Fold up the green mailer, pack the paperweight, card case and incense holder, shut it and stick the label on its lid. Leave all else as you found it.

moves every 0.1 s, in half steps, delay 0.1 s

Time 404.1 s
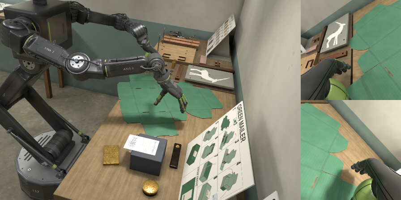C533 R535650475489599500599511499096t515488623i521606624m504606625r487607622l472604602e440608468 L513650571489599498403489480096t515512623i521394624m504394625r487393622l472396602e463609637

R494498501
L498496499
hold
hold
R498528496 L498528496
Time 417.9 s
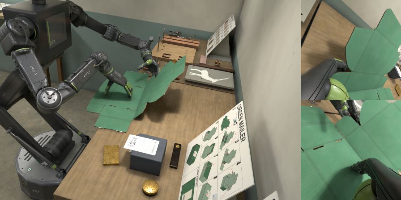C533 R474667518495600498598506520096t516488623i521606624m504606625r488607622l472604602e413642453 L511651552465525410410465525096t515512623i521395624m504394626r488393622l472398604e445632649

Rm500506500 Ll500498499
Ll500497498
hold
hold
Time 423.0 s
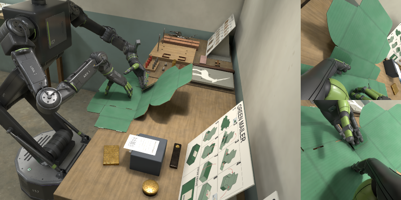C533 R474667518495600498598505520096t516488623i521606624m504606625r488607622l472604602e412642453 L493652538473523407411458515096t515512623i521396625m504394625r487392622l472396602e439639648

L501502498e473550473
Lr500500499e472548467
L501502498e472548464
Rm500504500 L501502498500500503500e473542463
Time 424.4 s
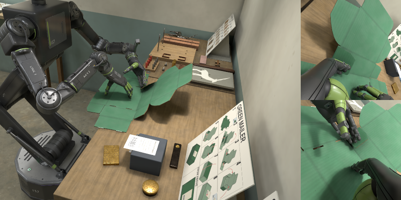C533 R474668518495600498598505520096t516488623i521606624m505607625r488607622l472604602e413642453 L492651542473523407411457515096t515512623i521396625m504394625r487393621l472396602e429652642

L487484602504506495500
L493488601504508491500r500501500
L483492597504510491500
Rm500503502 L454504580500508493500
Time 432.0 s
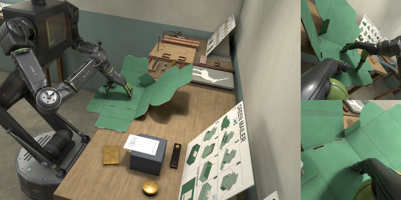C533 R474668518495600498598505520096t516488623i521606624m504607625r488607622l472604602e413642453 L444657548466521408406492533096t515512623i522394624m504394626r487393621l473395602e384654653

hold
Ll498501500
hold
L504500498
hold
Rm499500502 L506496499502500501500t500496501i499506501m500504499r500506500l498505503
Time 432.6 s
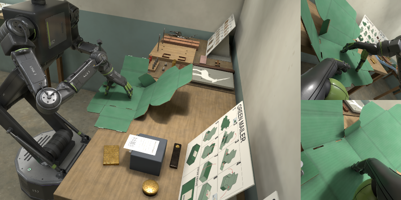C533 R474668518495600498598505520096t516488623i521606624m504607625r488607622l472604602e413642453 L444657548466521408406492533096t515512623i522394624m504394626r487393621l473398604e384654653

L532460506512500497500t500489501i499516501m500512499r500513500l499511505e534504498
Rm499499502 L561422512525498493500t500486501i500515501m500512500r500513500l500511505
L549432501528506486500t500487500i500512500m500513500r500513500l501510503
L519466487526520482500t500488500i500512500m500513500r500513500l500514501
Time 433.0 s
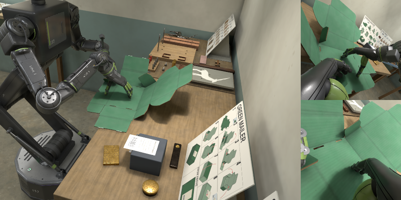C533 R474668518495600498598505520096t516488623i521606624m504607625r488607622l472604602e412642453 L451647549467534412406492532077t515499624i521410625m504406625r488407621l472409609e397655653

L511486481524530481500t500488500i500511500m500512500r500513500l500509500
L521490478525532479500t500488500i500512500m500512500r500512500l500506498
L531492475525532479500t500489500i500505500m500511500r500505500l500500499
R498520496 L533492475525532479500t500496500i500505500m500505500r500505500l500503500
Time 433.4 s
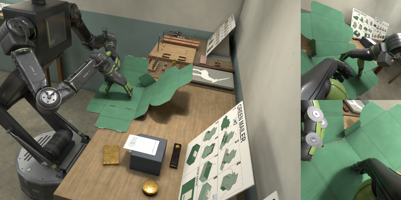C533 R474668518495600498598505521096t516488623i521606624m504606625r488607622l472604602e412642453 L453645547458553427413498548050t515486624i521423626m504420625r488422621l473422609e414652651

R498502496m500500502 L535494476524532478500t500497500m500504500
R498480493 L535494476524530478500m500501500r500503500
R496466475509504514500 L532492476525530479500t500491499i500505499m500503500
R494460454521508515500m500499499 L528490476525532479500t500498500i500501500m500501500
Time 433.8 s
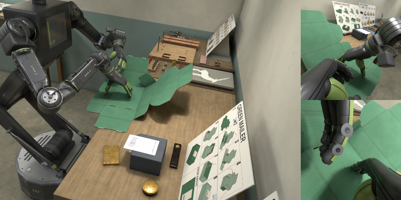C533 R474666518492600498598508520096t516488623i521606624m504607627r488607622l472604602e414641453 L461645543453573449426500568038t515481624i521428626m504427625r488427621l473425609e434648643

R490466436528512516500 L526492475524532478500i500499500
R489470427530512517500 L526492475524530478500m500499500
R490470426530512517500 L526492475524530478500
R492472430530512517500 L528496478524530478500
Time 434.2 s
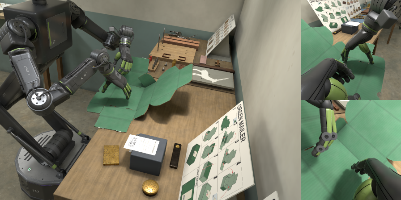C533 R472658504479596521597518515096t516488623i521606624m504606626r488607622l472604602e404637442 L469644538459589479447495584035t515478624i521428625m504428625r488427621l473425609e453638628

R494474434531514515500 L532508486519532477500
R497478436532516514500 L535520496515534473500
R505486442529516511500 L536528502508534472500
R513492448528518508500 L538530503507534473500
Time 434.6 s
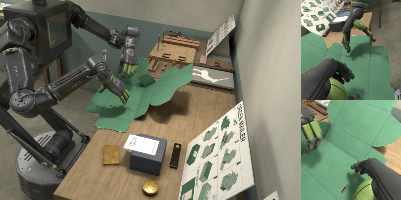C533 R471653490473585545596526509096t516488623i521606624m504606626r488607622l472604602e396636436 L477647536474597501468491594036t515478624i521428625m504427625r488427621l473425609e459633622

R517494450530520507500 L538532503507536473500
R517496450531520508500 L536534504507536473500
R517496453531520508500 L528554506505528479500
R517496453530520507500 L517574507502520487500
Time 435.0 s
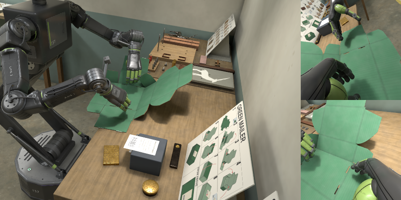C533 R475651479476570567595530502096t516488623i521606624m504606626r488607622l472604602e391637435 L486655537495599510492489599036t515478624i521428625m504427625r488427621l473425609e460632620

R515496452530520507500 L505568506500512493500
R517498453530520507500 L502542504
R534500463529520504500 L499520502
R556502471530518502500
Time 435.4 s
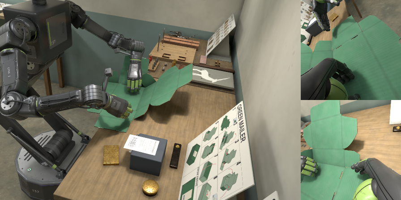C533 R479650469485551585593535495096t516488623i521606624m504606626r488607622l472604602e391638436 L488667537500599510499490599035t515478624i521430625m504428625r488427621l473425609e458636620

R580504479531518498500 Li500497501
R595508485532518496500
R601510487532518496500 Li500496501m499499501
R597508489528518496500 Li500495501
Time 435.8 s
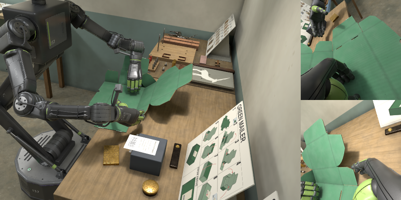C533 R495651465496531595593536492096t516488623i521606624m504606626r488607622l472604602e402639442 L488667537500600510499490600034t515478624i521430625m504429625r488427621l473425609e457636620

R562504496518512496500 Lm499498501
Li500494502
hold
Li500493502
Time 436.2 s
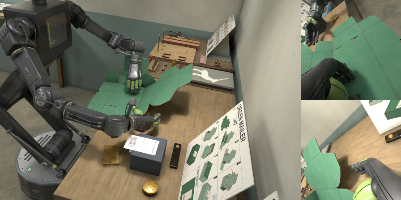C533 R509652464504517599593535490096t516488623i521606624m504606626r488607622l472604602e414636449 L488667537500600510499490600034t515478624i521430625m504429625r488427621l473425609e457636620

Lm500498501
Li500492501
R500500503
R503500502 Li500492501
Li500491501
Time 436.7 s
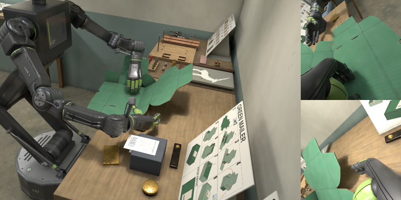C533 R509652464505517598593535489096t516488623i521606624m504606626r488607622l472604602e414636449 L488666537500600510499490600035t515478624i521430625m504428625r488427621l473425609e457636620

Lm501498501
hold
Li500490501
R499498502 Li499490501
hold
L496516505
Li499490501
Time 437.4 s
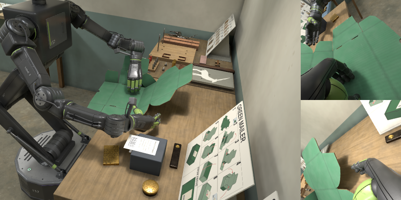C533 R509652464505517598593535489096t516488623i521606624m504606626r488607622l472604602e415636449 L489666537500600510499490600036t515478624i521429625m504427625r488427621l473425609e457636620

L498518503
Lm500499501
L496518505504500501500
Li499489501
hold
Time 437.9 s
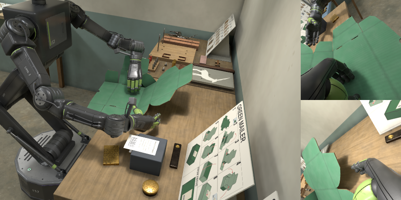C533 R509652464505517598593535489096t516488623i521606624m504606626r488607622l472604602e415636449 L488667537501600509499491600035t515478624i521429625m504428625r488427621l473425609e457636621

hold
Li499488502
hold
Li500488502
Lm500498501
Li500487501
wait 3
R500488534503504500500
R502478568506508499500 Li500487501
R498476580506508499500 Li500486501m499498501
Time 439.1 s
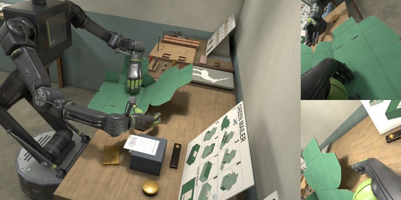C533 R510650469507516598593535488096t516488623i521606624m504606626r488607622l472604602e411641450 L489667537501600509500491600035t515478624i521429625m504428625r488427621l473425609e457636621

R493474574505506496500e470532508
R469478552499494492500
R447482525492482487500
R433488510486478485500
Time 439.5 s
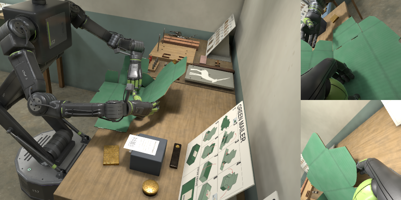C533 R507646482508515599594532487096t516488623i521606624m504606626r488607622l472604602e406645451 L488667537501600509500491600036t515478624i521428625m504427625r488427621l473425609e457636621

R435494504483482490500
R469510485488496506500
R509524464499510522500 Li500486502
R521526461503516527500
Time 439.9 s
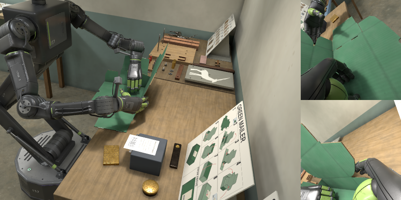C533 R495646482499525597596527494096t516488623i521606624m504606626r488607622l472604602e399646446 L488666537501600509499491600036t515478624i521428625m504427625r488427621l473425609e457636621

R508520469502516524500 L498520503m500499501
R475504487501510513500 Li501486501
R444492501 L498520503i501485501
R430490511 Lm500499501
